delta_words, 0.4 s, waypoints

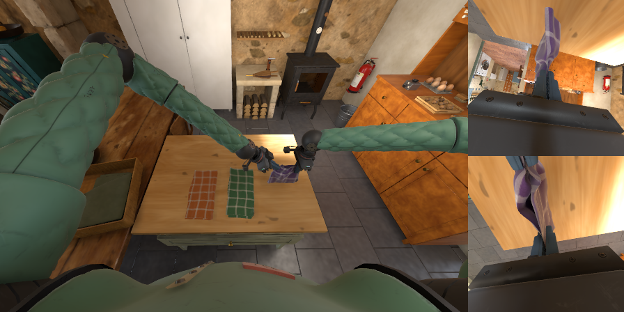R 308 663 454, -3 100 0, -3 0 100, 3. L 204 631 453, 76 65 3, -4 0 100, 3. Base. Head 0 50. Camera 1610, 0 77 64, 100 0 0

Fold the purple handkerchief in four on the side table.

R right 5 down 18 near 4 tipaway 1 cw 1 tipright 1 close 3 L right 2 down 19 near 2 tipaway 1 cw 1 open 2 B500500500
